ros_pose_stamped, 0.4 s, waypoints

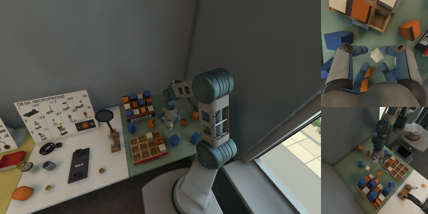R 488 -53 103, 0 0 -100, 94 -35 0, 53, tips 0 -36 157, 36 0 157, 0 36 157, -36 0 157. Base. Camera 18 141 780, 67 -19 -72, -27 -96 0
pose: {position: {x: 0.4885, y: -0.0527, z: 0.1030}, orientation: {x: 0.822, y: 0.569, z: -0.001, w: 0.001}}
gripper: {position: 0.0534}
thumb: {thumb_x: 0.0000, thumb_y: -0.0364, thumb_z: 0.1573}
index: {index_x: 0.0361, index_y: 0.0000, index_z: 0.1571}
middle: {middle_x: 0.0000, middle_y: 0.0360, middle_z: 0.1573}
ring: {ring_x: -0.0360, ring_y: 0.0000, ring_z: 0.1571}
base: {forward: 0.0000, left: 0.0000, turn_left: 0.000}

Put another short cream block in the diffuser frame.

pose: {position: {x: 0.5109, y: -0.0772, z: 0.0680}, orientation: {x: 0.856, y: 0.517, z: -0.002, w: -0.002}}
gripper: {position: 0.0538}
thumb: {thumb_x: 0.0000, thumb_y: -0.0360, thumb_z: 0.1573}
index: {index_x: 0.0362, index_y: 0.0000, index_z: 0.1571}
middle: {middle_x: 0.0000, middle_y: 0.0357, middle_z: 0.1568}
ring: {ring_x: -0.0361, ring_y: 0.0000, ring_z: 0.1571}
